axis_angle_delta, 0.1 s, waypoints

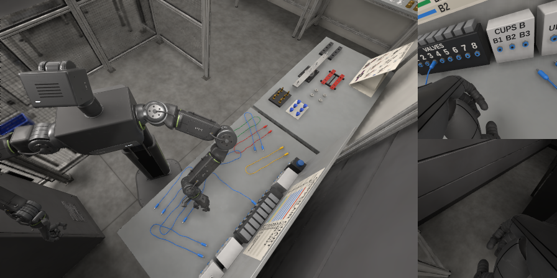R 347 -359 140, 4 52 -85, 72 -61 -34, 9, tips 14 24 91, 14 55 92, 5 36 62, -8 34 56, -18 33 50. L 432 290 88, 21 -27 -94, -53 -84 12, 10, tips 14 -23 90, 14 -55 91, 6 -37 62, -8 -34 55, -18 -32 50. Base. Camera 565 272 1160, -44 15 -89, 29 96 2

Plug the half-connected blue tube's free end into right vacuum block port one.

right position: 0.0 0.0 0.0; rotation: -0.20 0.51 0.84 0.3; thumb: 0.0 0.0 0.0; index: 0.0 0.0 0.0; middle: 0.0 0.0 0.0; ring: 0.0 -0.1 0.0; little: 0.0 0.0 0.0
left position: 0.2 -7.2 -5.1; rotation: 0.20 -0.29 -0.93 20.4; gripper: 1.1; thumb: 0.0 0.0 0.0; index: 0.0 0.0 0.0; middle: 0.0 0.0 0.0; ring: 0.0 0.0 -0.1; little: 0.0 0.0 0.0
base: 0.0 0.0 0.0
